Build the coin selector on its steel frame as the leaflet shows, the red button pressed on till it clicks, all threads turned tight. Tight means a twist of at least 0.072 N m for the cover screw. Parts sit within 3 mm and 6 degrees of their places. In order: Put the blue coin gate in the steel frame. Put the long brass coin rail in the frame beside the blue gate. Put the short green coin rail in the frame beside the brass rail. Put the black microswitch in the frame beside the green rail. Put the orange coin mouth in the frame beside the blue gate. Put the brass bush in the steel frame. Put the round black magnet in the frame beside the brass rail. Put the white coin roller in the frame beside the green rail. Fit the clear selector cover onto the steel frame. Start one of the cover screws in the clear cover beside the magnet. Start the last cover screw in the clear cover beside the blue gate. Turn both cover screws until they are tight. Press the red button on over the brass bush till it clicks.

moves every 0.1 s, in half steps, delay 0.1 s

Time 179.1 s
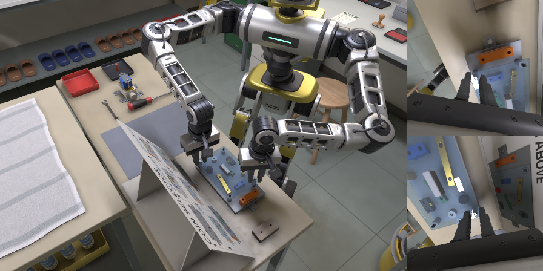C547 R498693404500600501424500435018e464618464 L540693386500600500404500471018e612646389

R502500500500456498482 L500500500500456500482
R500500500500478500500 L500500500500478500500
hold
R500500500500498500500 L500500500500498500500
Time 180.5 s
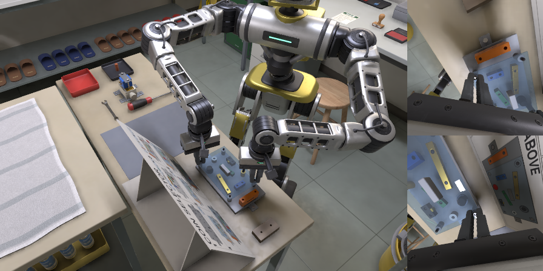C547 R498693404500600501404500474008e465618464 L540693386500600500401500514007e612644389

R500498500500614502500 L500500500500612500500
R500498500500614502500 L500500500500612502500
R500498500500612500500 L500500500500614502500
R502498500500612500500 L500500500500614500500
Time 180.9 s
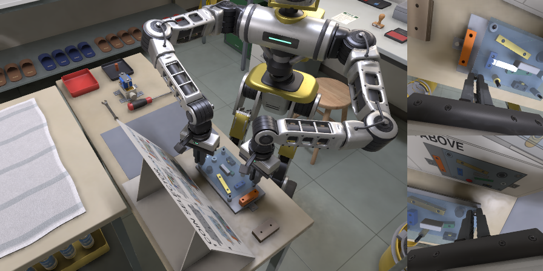C547 R498693404500600501416499554008e465616464 L540693386500600500444500583007e612642388

R502498500500614500500 L500500500500612500500
R502498500498614502500 L500500502500612500500
R502498500498612502500e505488495 L500500502500614500500
R502498500500612500500 L500500502500614500500
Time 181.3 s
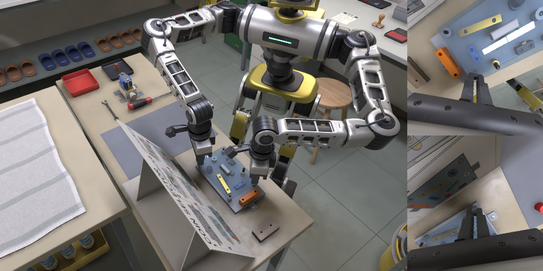C547 R498693404499600500484499599008e465615464 L540693386500600500524500597007e612639387

R502498498500612500500 L500500502500612500500
R502498498498606500500 L500500502502606500500
R502498498498574500500e506486497 L500500502502574500500
R502498498500538500510 L500500502500538500511
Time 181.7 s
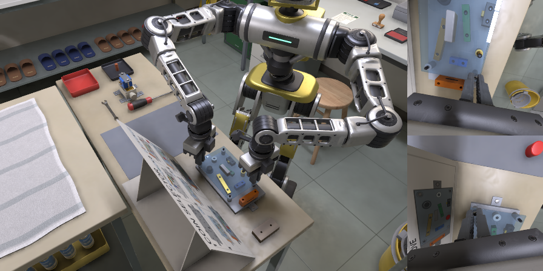C547 R498693404499600501561500579008e466613463 L540693386500600500587500549007e612637387

hold
R498500500500494500500 L500500502502494500500
R498502500500454500500 L500500500502452500500
R500502500500414500500 L500500498500414500500
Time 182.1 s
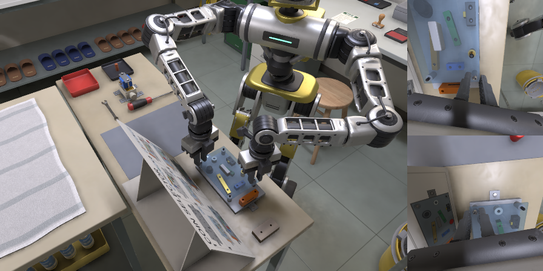C547 R498693404500600501572500570018e467612463 L540693386500600500594500535018e612636387

R500502500500396498500 L500500498498396500500
R500500500500392498500 L500502500500392500500
R498500500500392500500 L500502500500392500500
R500500500500392500500 L500500500500392500500
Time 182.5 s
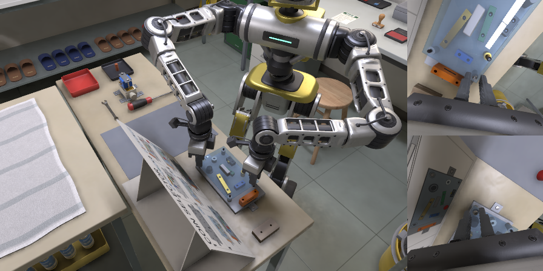C547 R498693404500600500510500600018e465614463 L540693386500600500548500588018e612638387

R500502502500392500500 L500500500500392500500
R500502500500392500500 L500500500500392500500
R500500500502392500500e500502500 L500500500500392500500
R500500500502392500500 L500500500500392500500
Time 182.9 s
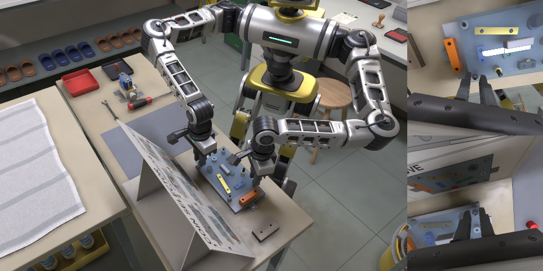C547 R498693404500600500435500576018e465616464 L540693386500600500471500596018e612641388

R500500500500392498500 L500500500500392500500
R500502500500392498500 L500500500500394498500
R500500500500392500500 L500500500500394500500
R500500500500392500500 L500502500500392500500
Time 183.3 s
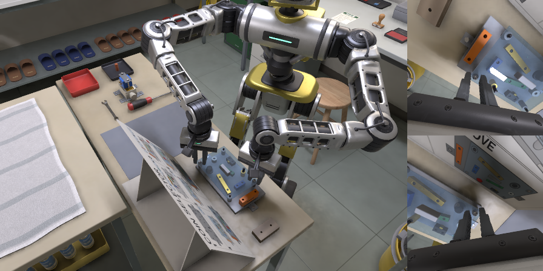C547 R498693404500600500400500496018e464618464 L540693386500600500407500537018e612644389

R500500500500392500500e500500500 L500500500500392500500
R500500500502394500500 L500500500500392500500
R500500500502392500500 L500500500500392500500
R500500500500392498500 L500500500500392500500
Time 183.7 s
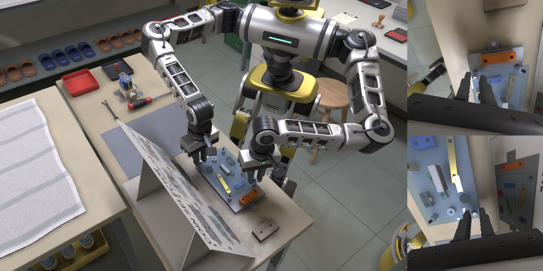C547 R498693404499600501433500426018e464618464 L540693386500600500409500459018e612647389

R500500500500392498500 L498500500502392500500
R500500500500398500500 L500500500502398500500
R500500500500426500500 L500500500500426500500
R500500500500456500482 L500500500500456500482
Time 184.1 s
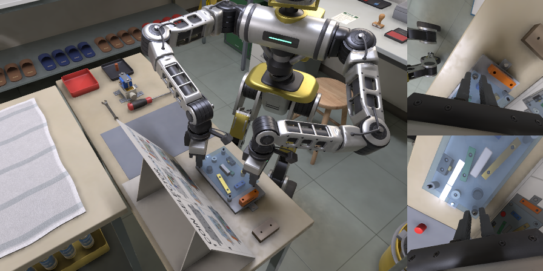C547 R498693404499600500502500400018e464620465 L540693386500600500462500407018e611650391

R500500500500478500500 L500500500500478498500
R502502500500490500500e502496498
Re502496498 L500502500500498500500
hold
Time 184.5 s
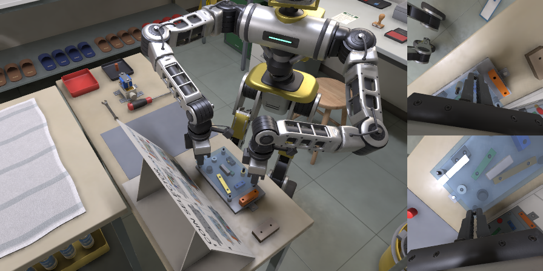C547 R498693404499600500517500401008e464619465 L540693386500600500476500403007e611650391

hold
hold
hold
R502500500500546500500 L500502500500546500500
R502500500500592500500 L502502500500592500500
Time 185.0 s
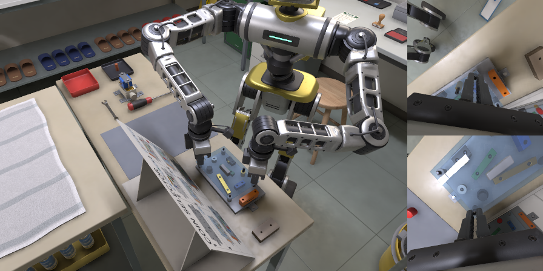C547 R498693404499600500514500401008e464619465 L540693386500600500473500404007e611650391

R502500500500612500500e502492500 L502502500500610500500
R502500498500612500500 L502502500500612500500
R502500498500612500500 L500502500500612500500
R502500498498612500500 L500502500500612500500
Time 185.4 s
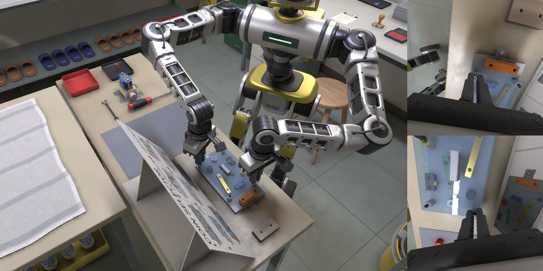C547 R498693404500600501430500429008e464618464 L540693386500600500407500463007e612646389

R502500498498612500500 L500502500500612500500
R502500498498610500500 L500502500500610500500
R502500498498610500500e504488497 L500502500500610500500
R502500498498612500500 L500502500500612500500
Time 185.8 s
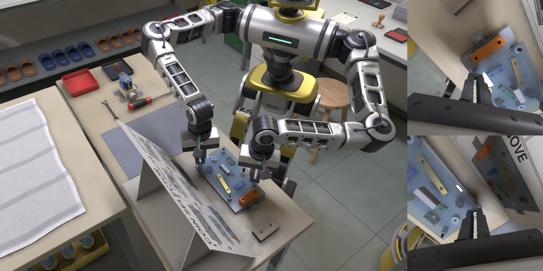C547 R498693404500600501400500493008e464618464 L540693386500600500406500533007e612644388

R500500498500612500500 L500502500500612500500
R500500500500612500500 L500502500500612500500
R502500500500612502500 L500502500502614500500
R502500500500612502500 L500502502502614500500
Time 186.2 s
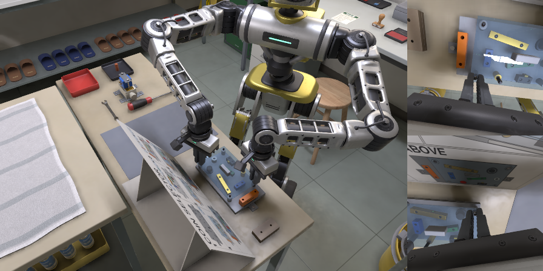C547 R498693404499600500435499576008e465616464 L540693386500600500470500595008e612641387

R502500500500612500500 L500502502500612500500
R502500498500612500500 L500502500500612502500
R500500498498612500500 L500502502502612500500
R500500498498614500500e504486497 L500502502500612500500
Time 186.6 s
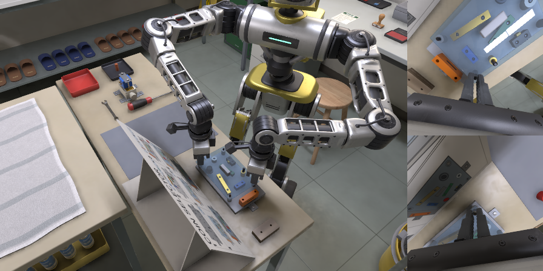C547 R498693404500600500511500599008e465615464 L540693386500600500550500587007e612638387

R500500498500614500500 L500502502500612500500
R500500498500604502510 L500502502502604500510
R498500498500566502500 L502502500502566500500
R498500500500526500500 L500502500500526500500
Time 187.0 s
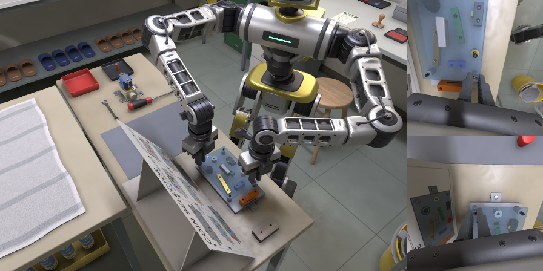C547 R498693404499600501570500571018e466613463 L540693386500600500593500538018e612637387

hold
R500496500 L498496500
R500478500 L500476500
R500460500500492500500 L500458500500492500500
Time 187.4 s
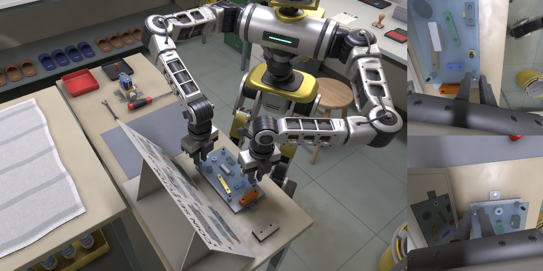C547 R498692404500600501574500567018e466612463 L540693386500600500595500533018e612636387

R500468500500452500500 L500468500500452500500
R500488500500410500500 L500490500500412500500
R500500500500392500500 L500500498500392500500
R500502500500388500500 L500500500500388500500
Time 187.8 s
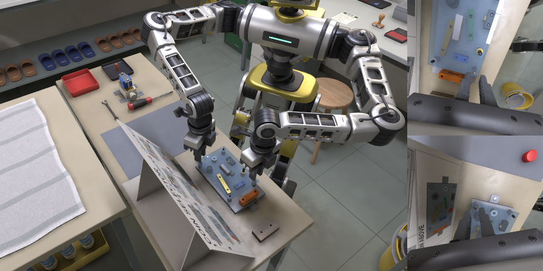C547 R498687404499600500528500596018e465611464 L540687386500600500564500577018e612635386

R500502500502386498500 L500500500500386500500
R500500500502394500500e500502500 L500500500500394500500
R500500500500434500500 L500500500500434500500
L500500500500476500500
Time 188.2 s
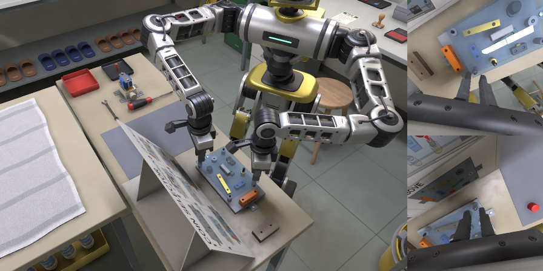C547 R498687404500600501462499593018e465612464 L540687386500600500502500600018e612636387

hold
R498500500500500500500
hold
hold
R500512500 L500514500
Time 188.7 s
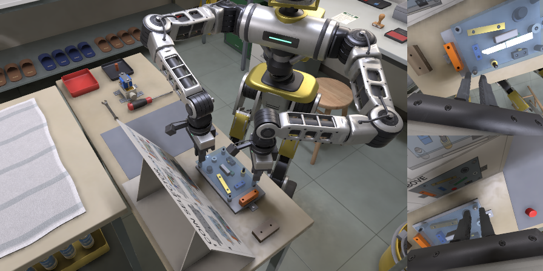C547 R498687404500600500458500591018e465612465 L540687386500600500498500600018e612636387

R500524500 L500526500
R500528500 L500528500
R500522500 L500520500
R502514500 L500514500
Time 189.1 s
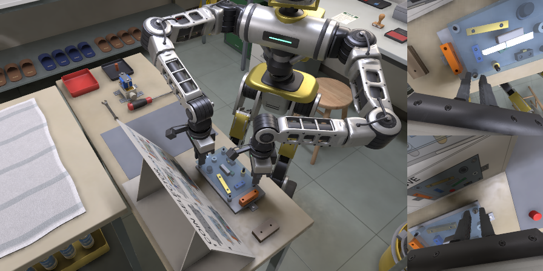C547 R498692404500600501458499591018e465614464 L540692386500600500498500600018e612638387

R500508500 L500508500
R500504500
hold
R500500500500500500482 L500500500500500500482
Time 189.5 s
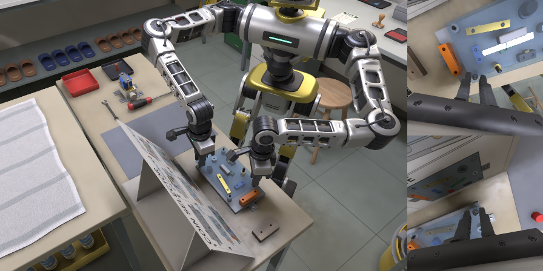C547 R498693404500600500458500591018e465615464 L540693386500600500498500600018e612639387

hold
hold
hold
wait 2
R500500498500546500500 L500500502500546500500
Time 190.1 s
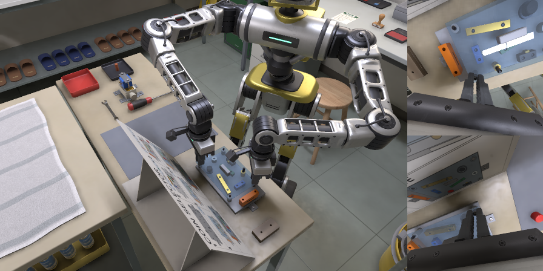C547 R498693404500600501458499591008e465615464 L540693386500600500498500600008e612639387

R500500498500594500500 L500500502500592500500
R502500500498612500500 L500500502502612500500
R502500500498606502510 L500500502502606500510
R502500498500568500500 L500500502500568500500
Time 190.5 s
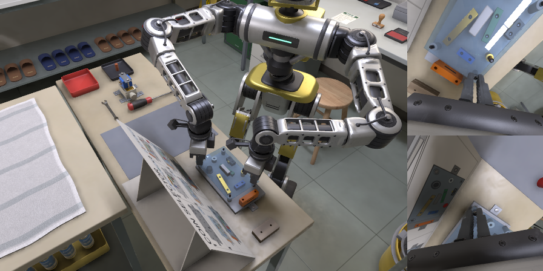C547 R498693404500600500520500598013e465615464 L540693386500600500558500582008e612638387

hold
R500502500500504500500 L500500498500504500500
R498498500 L500496498
R500478502 L500478500
